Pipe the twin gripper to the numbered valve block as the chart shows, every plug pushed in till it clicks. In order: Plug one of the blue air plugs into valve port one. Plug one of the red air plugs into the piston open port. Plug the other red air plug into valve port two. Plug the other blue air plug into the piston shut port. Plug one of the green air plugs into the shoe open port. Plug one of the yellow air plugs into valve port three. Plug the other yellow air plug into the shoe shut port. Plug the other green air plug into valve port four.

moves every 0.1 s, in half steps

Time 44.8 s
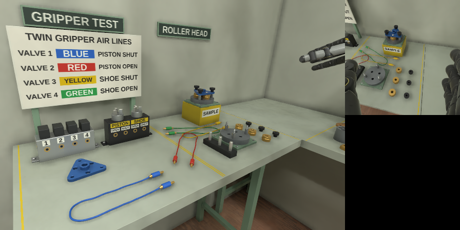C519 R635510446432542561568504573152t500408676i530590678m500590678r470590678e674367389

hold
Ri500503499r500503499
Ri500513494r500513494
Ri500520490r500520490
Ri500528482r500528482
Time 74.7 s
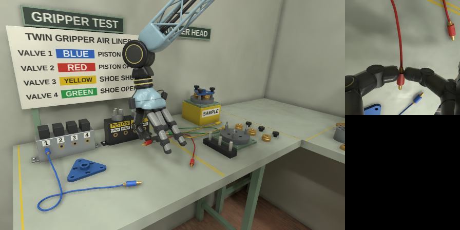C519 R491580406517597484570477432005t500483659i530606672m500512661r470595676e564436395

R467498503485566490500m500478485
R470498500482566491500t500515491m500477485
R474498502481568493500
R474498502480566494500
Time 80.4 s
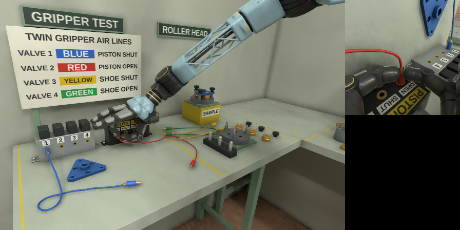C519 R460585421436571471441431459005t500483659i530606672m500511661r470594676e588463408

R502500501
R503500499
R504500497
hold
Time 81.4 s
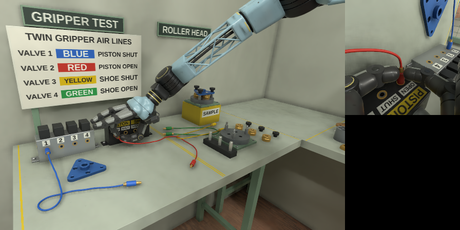C519 R460585421436571471441431459005t500483659i530604673m500511661r470594676e589463408

Rt500499500m500501500
Ri500502499
R501500498t500498500m500501500
R504498497t500498500i500499501m500502500
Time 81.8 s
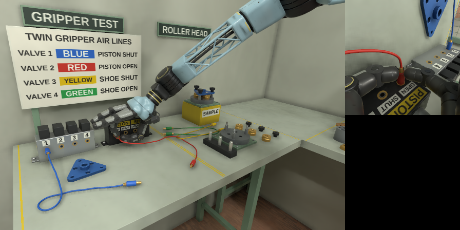C519 R461585420436571471441431459007t500482659i530606671m500513661r470594676e589463408

R518490491t500495500i500501500m500506500r500502499
R533480488t500493499i500509493m500509499r500515492
R550474486501494498500i500509494m500509499r500520489
R558476488502486496500t500497499i500512491r500517490
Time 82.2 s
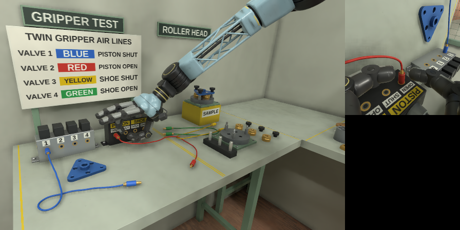C519 R469581418437572470441431457022t500476658i530613666m500521660r470609668e594458410

R554486487503474495500i500512491r500514490
R544492489505462491500i500509492m500501500r500512491
R542496488506450488500i500506494
R543498486509442487500i500503497r500506495
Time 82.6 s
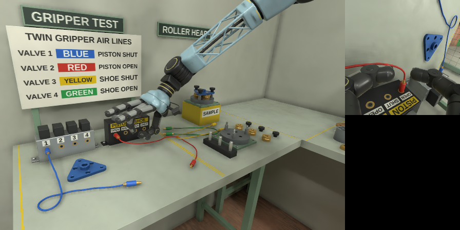C519 R479580415452577458452437439024t500475658i530623658m500523660r470623658e595454409

R549498485511436488500
R551498484514434487500
R553498485515432488500
R554498483516432490500
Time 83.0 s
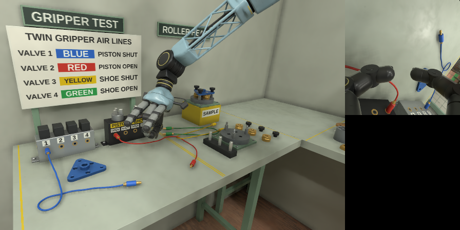C519 R490579412480585451483447417024t500475658i530624657m500523660r470624657e587450407

R554498483517432493500
R554498483519432494500
R552500482519432494500
R552498482520434497500
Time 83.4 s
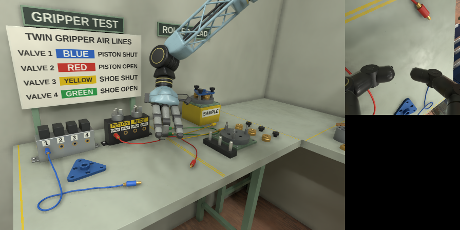C519 R502579408504591459523459412024t500475658i530624657m500523660r470624657e581443404

R554498483518434500500
R556496484519432503500
R554498483518432505500
R552498482517434507500
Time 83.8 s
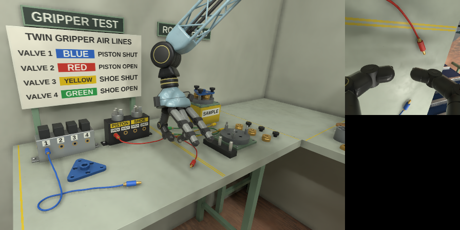C519 R513579405517596476564471428024t500475658i530624657m500523660r470624657e580432401

R549500485514440507500
R547500488511448508500
R543504486510456507500e521468495
R540508487507464508500e522476498
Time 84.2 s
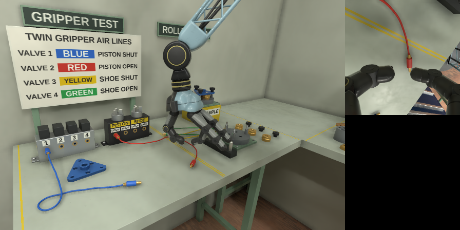C519 R522580403517598491587481454024t500475658i530624657m500523660r470624657e583424399

R535518489504478505500e513488500
R526524493502490501500
R514520494
hold
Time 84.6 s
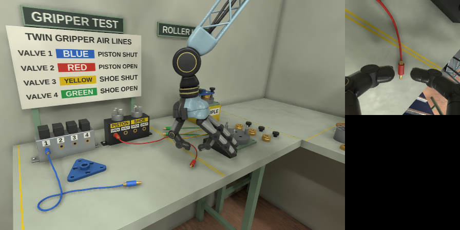C519 R527584401516599493590483461024t500475658i530624657m500523660r470624657e585423400

hold
hold
R499512497
R500524496500498500500
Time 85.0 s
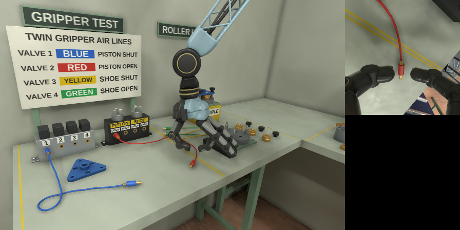C519 R527585401516598493590483461024t500475658i530624657m500523660r470624657e584424400

R501532494500496500500
R502530496
R504530497500498500500
R504526497
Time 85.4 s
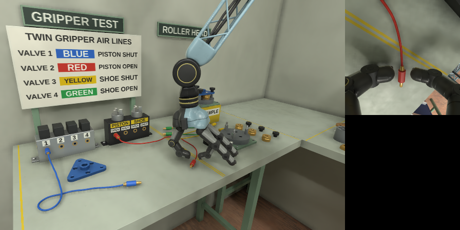C519 R527592400516598493591483463024t500475658i530624657m500523660r470624657e582428400

R502520496
R501514494
R500508496
hold
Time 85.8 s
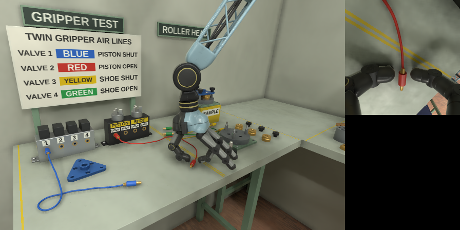C519 R527594400516599494591483463023t500476657i530624657m500523660r470624657e581430401

hold
R503498499
R503496499t500501501m500498500
Rt500504501m500495500
R500498500
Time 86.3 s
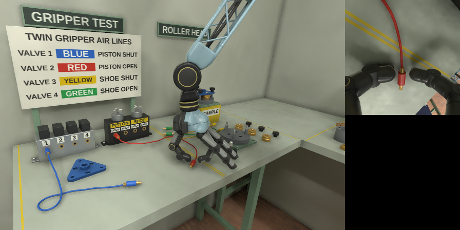C519 R528594400516599494591483463019t500477658i530624657m500520660r470624657e581430401

Rt500504500m500495500
Rt500504500m500495500
Rm500495500
Rt500504500m500495500
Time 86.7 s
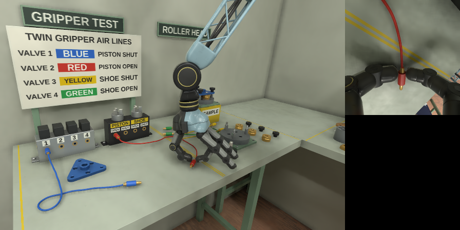C519 R528593400516598493591483463010t500481658i530624657m500515660r470624657e581430401

Rt500504499m500495500
Rt500504499m500495500
Rt500501500m500501500
Rt500504497i500498502m500492495r500497503
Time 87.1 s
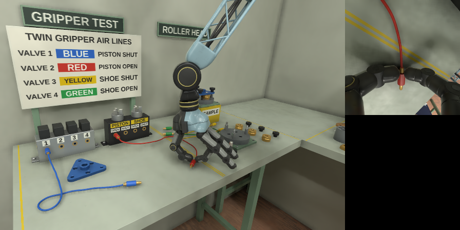C519 R528593400516598493591483463006t500483659i530624657m500513661r470624657e581430401

Rt500509494i500494505m500484489r500494505
Rt500513491i500493506m500477485r500493506
Ri500492506r500492506
Rt500515491i500492506r500492506
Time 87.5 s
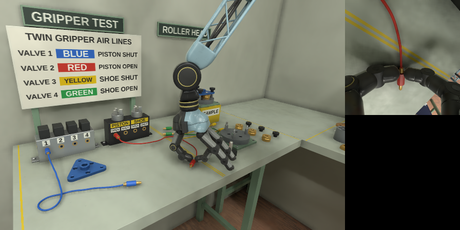C519 R528593400516598493591483463005t500483659i530616663m500512660r470616664e581430401

Ri500492506r500492506
R500498500i500492505r500492505
R501494498i500492505r500492505
R501488498t500515490i500492505r500492505
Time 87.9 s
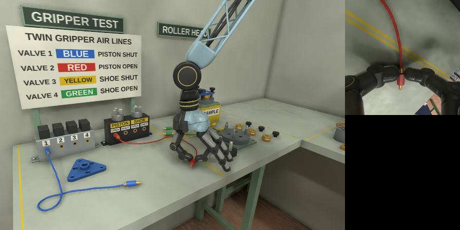C519 R528593399516598493591483463005t500483659i530607670m500512660r470607670e581429401

R500480500i500492505r500492505
R499476502i500492504r500492504
R499482502i500493504r500493503
Ri500494503r500495502
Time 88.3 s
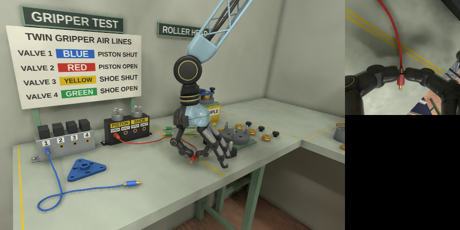C519 R528589400516599494591483462005t500483659i530598675m500512660r470597675e582426400

Rr500496502
hold
R498496499
R492480498500502500500
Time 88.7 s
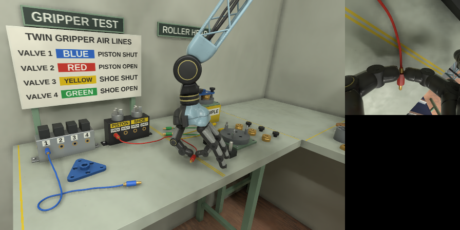C519 R527588400516598493591483462005t500483659i530595676m500512660r470594676e582426400

R482466495500508500500
R464464490498520499500
R446472487499534497500
R427480484499548497500e468510492
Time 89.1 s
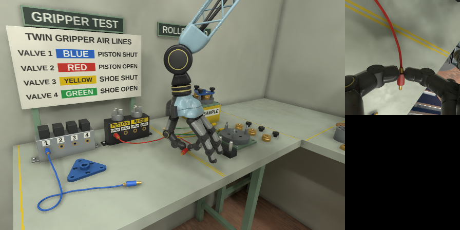C519 R519582398515598490583482447005t500483659i530595676m500512660r470594677e580423398

R415486481497558496500e462518491
R409494480496564498500e455522490
R403498479496566498500e448524487
R399500477496568498500e447524484
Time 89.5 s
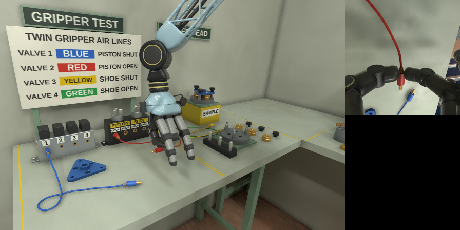C519 R499580393511598482549479416005t500483659i530595676m500512660r470594677e570427396

R399502477498568499500e448522482
R398500479497568501500
R399502477497568501500
R400504480497568501500
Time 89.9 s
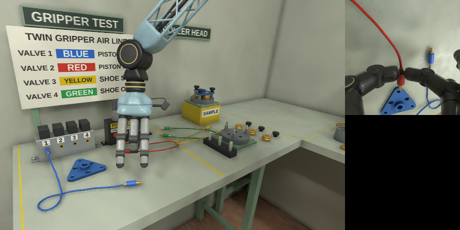C519 R478581388501597477503477403005t500483659i530595676m500512660r470594677e559432391

R398502479499568502500
R398502479498570504500
R398502479498568504500
R403502479498566504500
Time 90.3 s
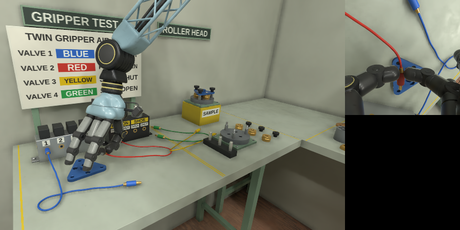C519 R456581384488597477456474414005t500483659i530595676m500512660r470594677e547434385

R406502481498564504500
R415502485501558503500
R425504492501550503500t500515489i500499500m500478487
R428506501501536503500
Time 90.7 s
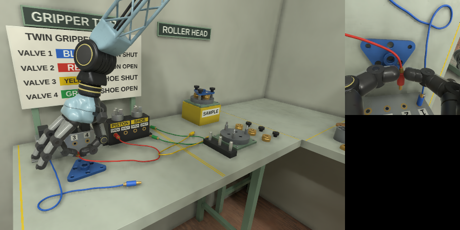C519 R438582382479596483426473438005t500483659i530594676m500512660r470594677e536436375

R433510512501524503500
R445514523
R463516528
R481508519501500503500
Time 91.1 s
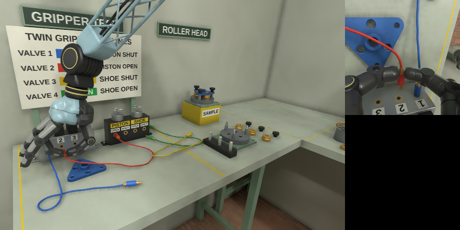C519 R428585386478596484422473443005t500483659i530594676m500512661r470594677e530444372

R495502509
hold
R502500501502500501500
R499500502
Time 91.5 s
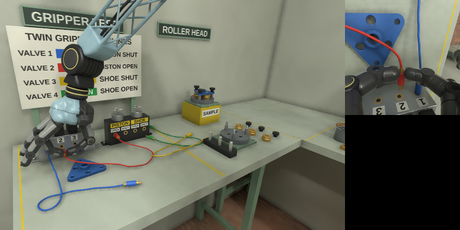C519 R428585387477596485422472443005t500483659i530594676m500512661r470594677e530445372

R495498509
R493496517502500501500
R493496519
R494496515
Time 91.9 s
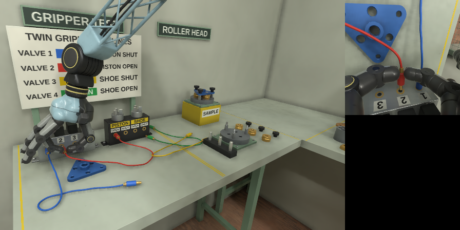C519 R427584390476596486422472443005t500483659i530594676m500512661r470594677e530446372

R494498508
R495502504
R494506503
R495506506
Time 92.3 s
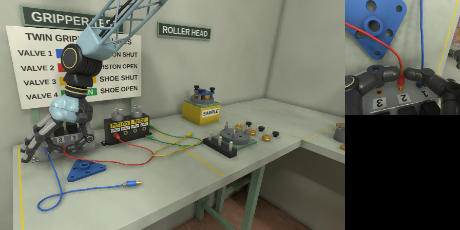C519 R425585391476596486422472443005t500483659i530594676m500512661r470594677e529448372

R495504504
R496502503
R495500504
R495498506502502501500
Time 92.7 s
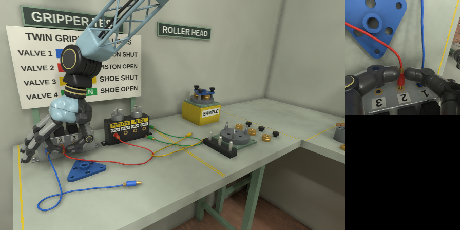C519 R425585392476596486422472443005t500483659i530594676m500512661r470594677e529450372

R497498505511504506500
R498498504520506513500
R500500500525508517500
R501500498522508518500
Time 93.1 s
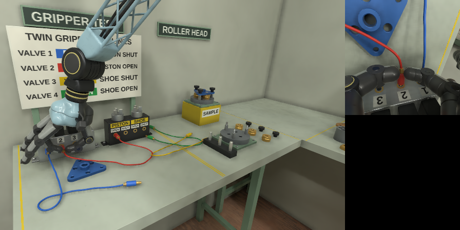C519 R424585392467594500422473444005t500483659i530594676m500512661r470594677e527442368

R499498502510504507500
R497496505497498496500
R495498509
R492498511
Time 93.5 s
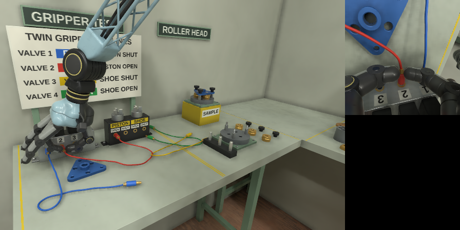C519 R424585393467594500422473443005t500484658i530594676m500512661r470594677e527440367

R490496511
R488496514
R489498517
R489498517t500514491m500477485
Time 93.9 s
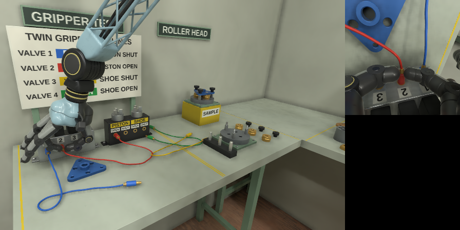C519 R423585394467594500422473443005t500484658i530594676m500512661r470594677e527441367

R491498513
hold
R492496511
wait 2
R494496508
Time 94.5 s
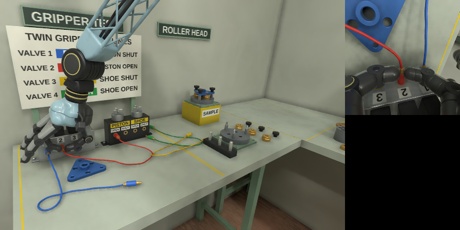C519 R423585394467594500422473443005t500484658i530594676m500512661r470594677e527442367

R497496505
R499496502
R503496499
hold
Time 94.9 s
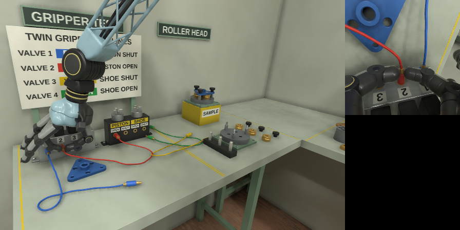C519 R423585394467594501422473443005t500484658i530594676m500512661r470594677e527441367

hold
hold
R503498499
R504498497
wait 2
